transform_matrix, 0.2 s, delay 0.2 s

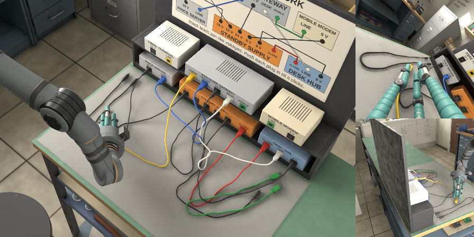R 454 -278 42, 65 68 -34, 24 25 94, 24. Base. Camera -145 -1014 1257, 49 36 -80, 63 -77 4
matrix: -0.721 0.238 0.651 0.454 0.693 0.247 0.678 -0.278 0.000 0.939 -0.343 0.042; gripper: 0.024
base: 0.000 0.000 0.000

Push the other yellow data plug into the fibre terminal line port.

matrix: -0.727 0.235 0.645 0.464 0.687 0.250 0.683 -0.268 -0.001 0.939 -0.344 0.031
